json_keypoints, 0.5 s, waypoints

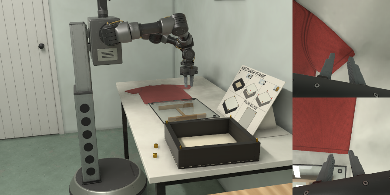R 567 -136 95, 0 0 -100, 96 28 0, 33. L 666 155 36, 0 0 -100, 100 -4 0, 30. Base. Camera -114 -2042 639, 19 94 -29, 98 -21 -4
{"right": {"points": [566.9, -136.0, 215.4, 541.1, -143.4, 95.5, 592.2, -128.7, 95.4]}, "left": {"points": [665.6, 155.0, 156.3, 690.5, 153.9, 36.3, 640.6, 155.6, 36.3]}, "base": [0.0, 0.0, 0.000]}

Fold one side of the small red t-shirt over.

{"right": {"points": [569.2, -138.5, 156.1, 544.2, -138.3, 36.1, 594.2, -138.5, 36.1]}, "left": {"points": [665.2, 155.4, 142.5, 690.2, 154.2, 22.5, 640.3, 156.0, 22.5]}}
